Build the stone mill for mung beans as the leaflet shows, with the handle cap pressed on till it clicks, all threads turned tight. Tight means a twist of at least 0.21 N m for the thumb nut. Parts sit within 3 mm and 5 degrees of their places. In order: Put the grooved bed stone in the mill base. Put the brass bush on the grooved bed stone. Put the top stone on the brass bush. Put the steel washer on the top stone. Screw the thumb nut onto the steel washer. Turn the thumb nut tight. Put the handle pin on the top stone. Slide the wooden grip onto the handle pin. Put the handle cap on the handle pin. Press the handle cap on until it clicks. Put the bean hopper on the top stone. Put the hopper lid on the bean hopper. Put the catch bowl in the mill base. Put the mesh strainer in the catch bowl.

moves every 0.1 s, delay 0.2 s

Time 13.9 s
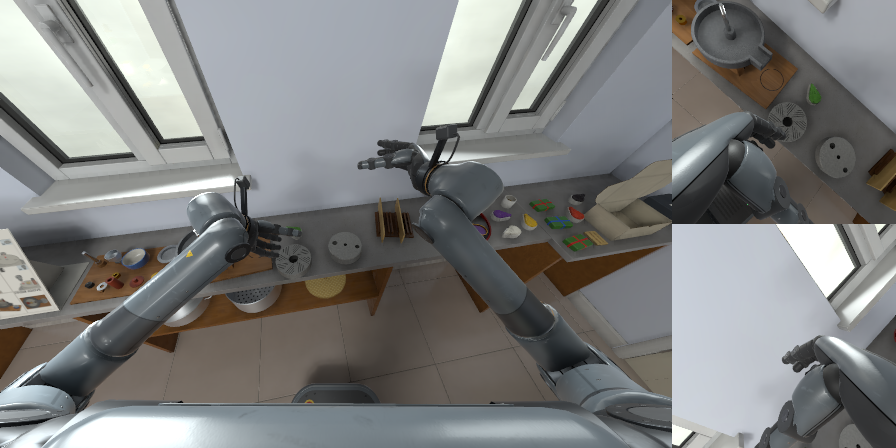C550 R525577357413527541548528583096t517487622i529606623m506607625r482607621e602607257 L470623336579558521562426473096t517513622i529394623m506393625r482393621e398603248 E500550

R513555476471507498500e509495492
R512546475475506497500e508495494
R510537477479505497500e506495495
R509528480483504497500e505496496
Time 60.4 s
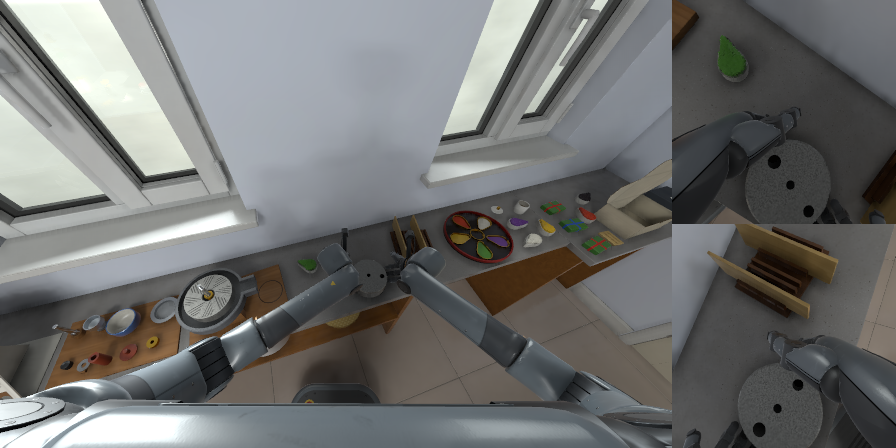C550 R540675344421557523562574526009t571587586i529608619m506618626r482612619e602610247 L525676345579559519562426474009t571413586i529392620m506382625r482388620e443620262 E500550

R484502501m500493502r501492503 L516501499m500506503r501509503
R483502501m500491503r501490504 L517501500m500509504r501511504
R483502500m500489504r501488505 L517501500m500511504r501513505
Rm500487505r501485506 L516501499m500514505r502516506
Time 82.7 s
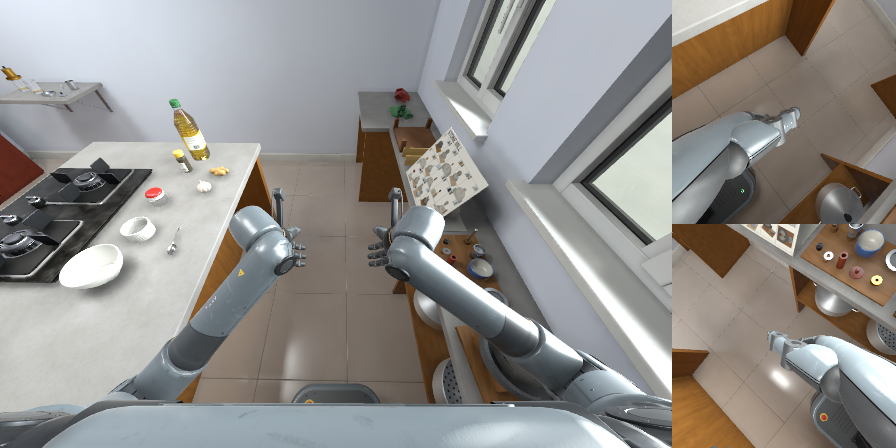C550 R518626332420557520561575527009t571587586i530609619m506616626r482610620e602608255 L489626332579557522561425474009t571413586i530390619m506384626r482390621e421619248 E500550

B551500500
L500501502500501500500 B558500500
B561500500
L500500500500500500500 B563500500
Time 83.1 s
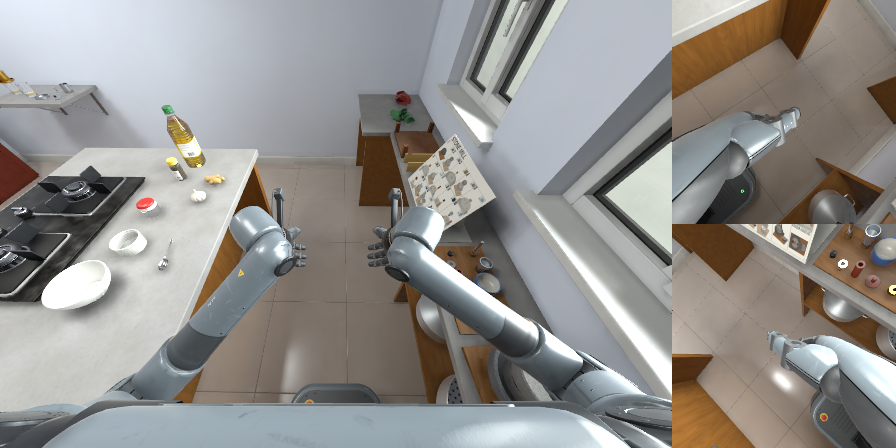C550 R518626332420557520561575527009t571587586i530609619m506616626r482610620e602608254 L489626332579557522561425474009t571413586i530390619m506384626r482390621e421618247 E500550

B561500500
B558500501
B551500501
B544500500
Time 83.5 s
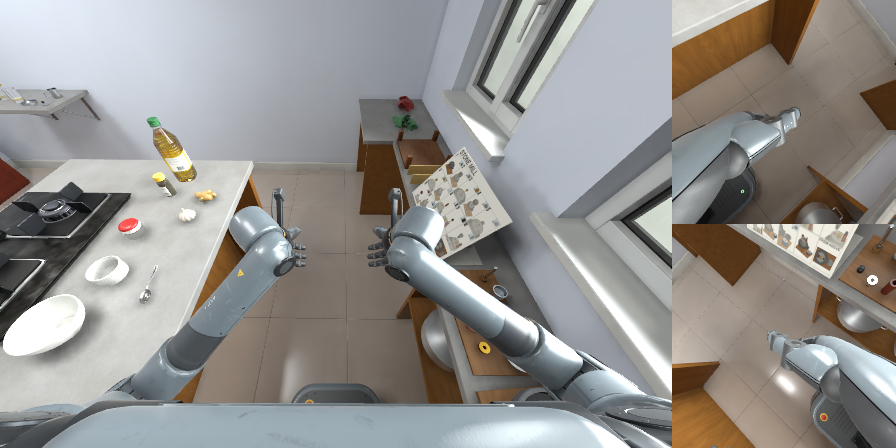C550 R518626332420557520561575527009t571587586i530609619m506616626r482610620e602608254 L489626332579557521561425473009t571413586i530390619m506384626r482390621e420618247 E500550

B533500500
B521500500
hold
B501500496
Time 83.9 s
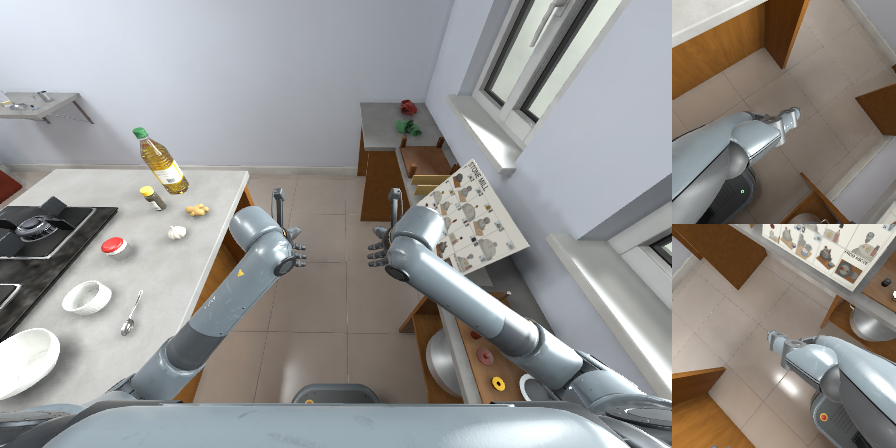C550 R518626331420557520560575527009t571587586i530609619m506616626r482610620e602608253 L489627331579557521561425474009t571413586i530390619m506384626r482390621e420618246 E500550

B499500489
B500500480
R501501502500501500500 L501501502 B500500472
B500500464
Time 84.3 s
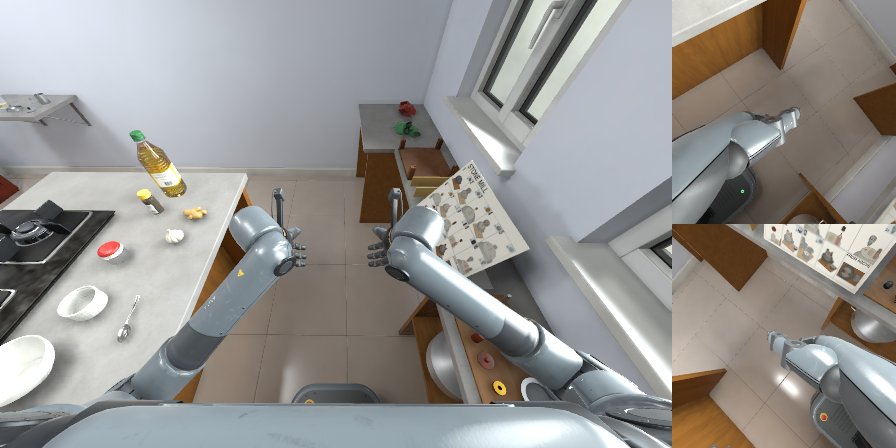C550 R518626332420557520561575527009t571587586i530609619m506616626r482610620e602608255 L489626332580557521561425473009t571413586i530390619m506384626r482390621e421618248 E500550

R501500500 B500500457
R501499498 L501499498 B500500450
B500500444
B500500439
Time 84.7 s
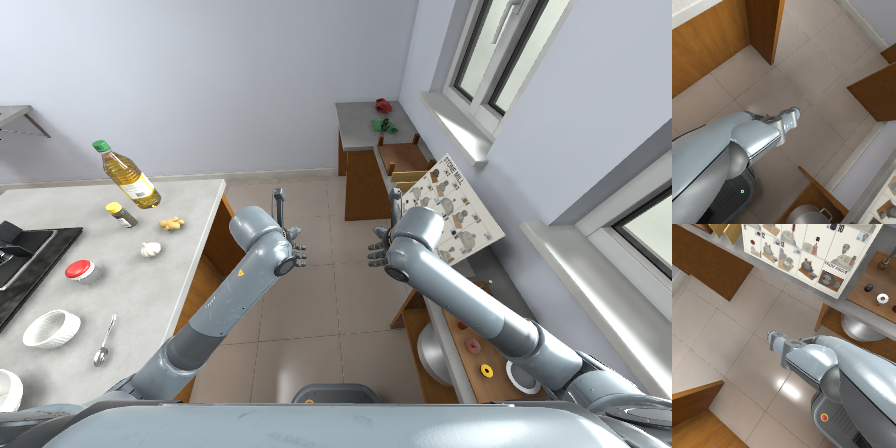C550 R518626332421557521561575527009t571587586i530609619m506616626r482610620e602608253 L489627332579557521561425474009t571413586i530390619m506384626r482390621e421618246 E500550

L501500501 B500500434
R501500500 B500500429
B500500425
B500500421
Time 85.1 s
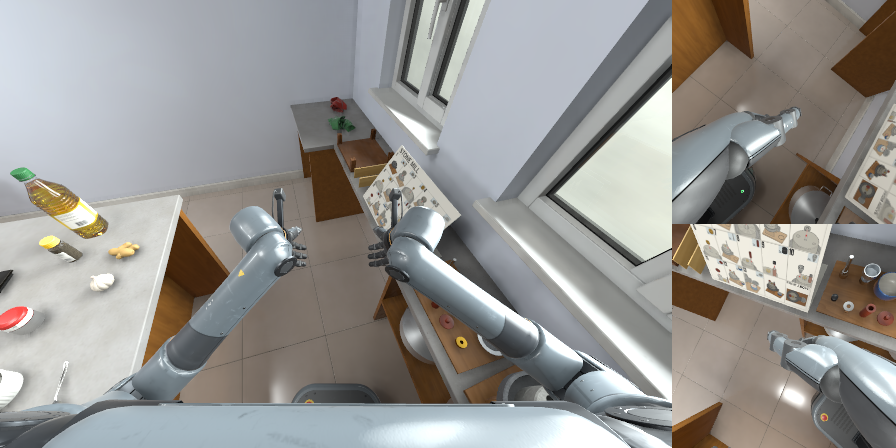C550 R518626332421557521561575527009t571587586i530609619m506616626r482610620e602608254 L490626332579557521561425473009t571413586i530390619m506384626r482390621e421618247 E500550

B500500420
B500500419
L500500500 B500500418
R500500500 B500500418
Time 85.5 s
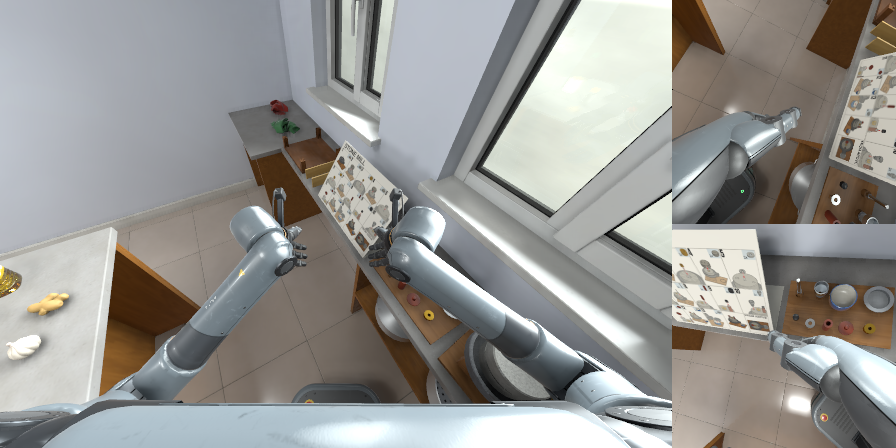C550 R519626332421557521561575527009t571587586i530609619m506616626r482610620e602608254 L490626332579557521561425473009t571413586i530390619m506384626r482390621e420618247 E500550

B500500419
B500500420
B500500424
B500500428
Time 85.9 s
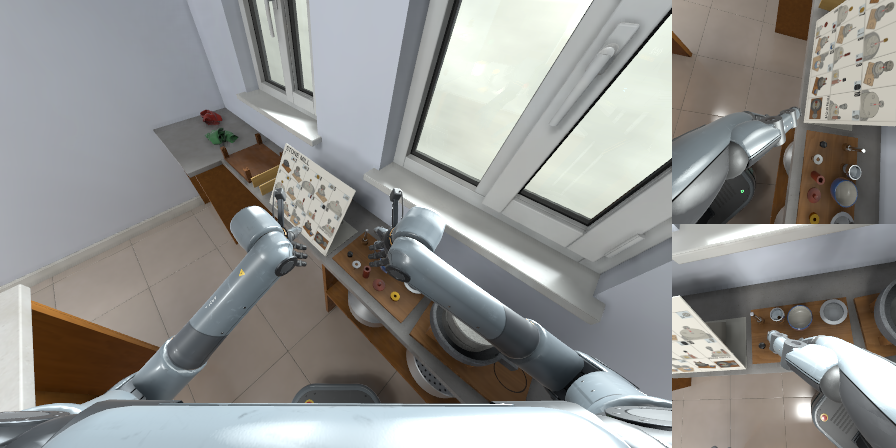C550 R519626332421557521561575527009t571587586i530609619m506616626r482610620e602608254 L490626332579557521561425473009t571413586i530390619m506384626r482390621e421618247 E500550

B500500432
B500500437
B500500443
R499500500 B500500449
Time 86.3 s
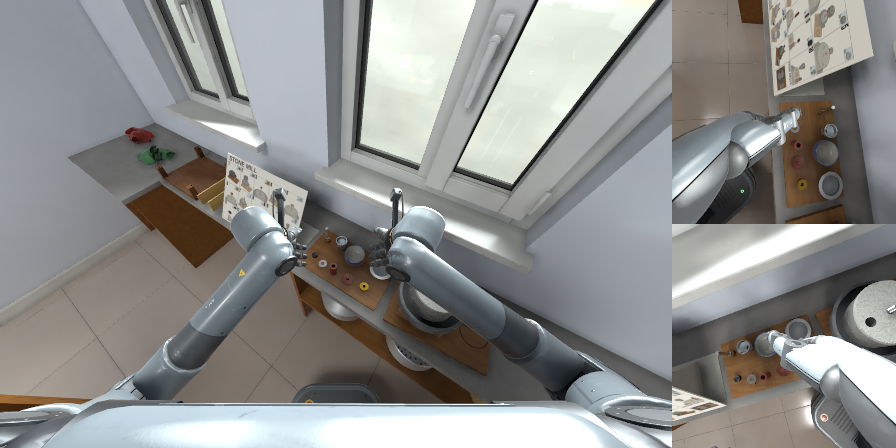C550 R519626332421557521561575527009t571587586i530609619m506616626r482610620e602608254 L490626332579557521561425473009t571413586i530390619m506384626r482390621e421618247 E500550

L499500500 B500500456
B500500464
B500500471
R499500500 B500500479
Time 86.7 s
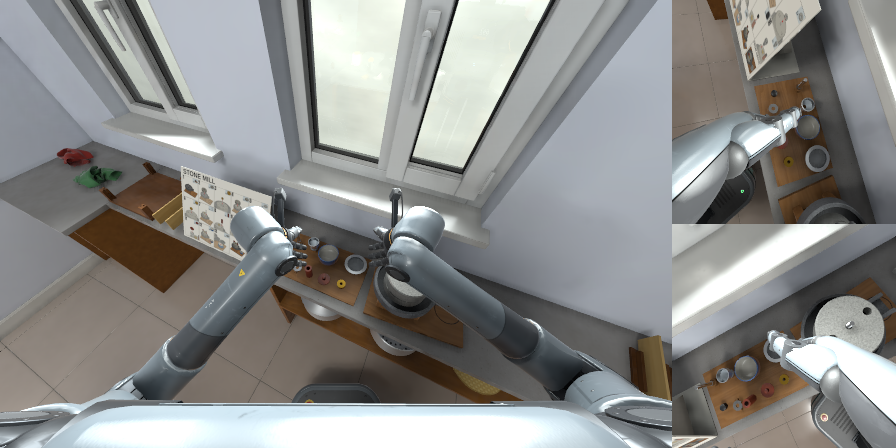C550 R518626332421557521561575527009t571587586i530609619m506616626r482610620e601608254 L490626332579557521561425473009t571413586i530390619m506384626r482390621e420618247 E500550

L499500499 B500500487
R499500500
hold
hold
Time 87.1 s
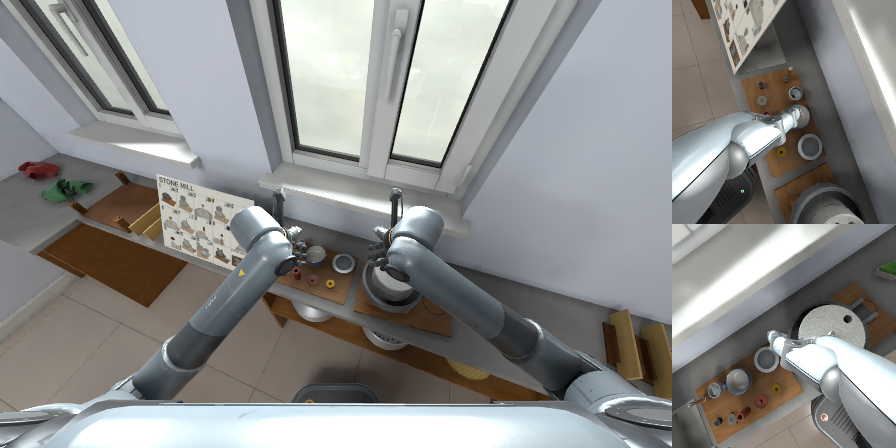C550 R518626332421557521561575527009t571587586i530609619m506616626r482610620e601608254 L489626332579557521561425473009t571413586i530390619m506384626r482390621e420618247 E500550

L499500500
hold
hold
hold
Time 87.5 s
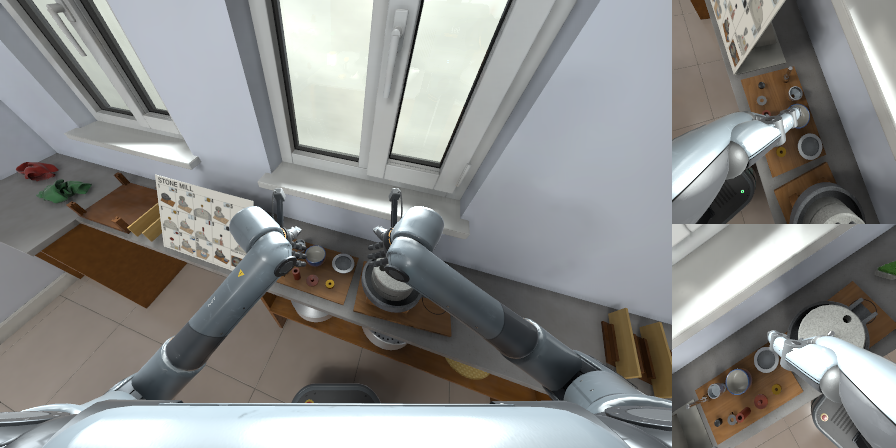C550 R518626332421557521561575527009t571587586i530609619m506616626r482610620e602608254 L489626332579557521561425473009t571413586i530390619m506384626r482390621e421618247 E500550

Lt505510506i500501501m500507501r500502500
Lt503539524i500502503m500535499r502521502
Lt480570536i499504504m500564476r505553489
Lt447584528m500559454r505563460
Lt451561513m500533456r503542449
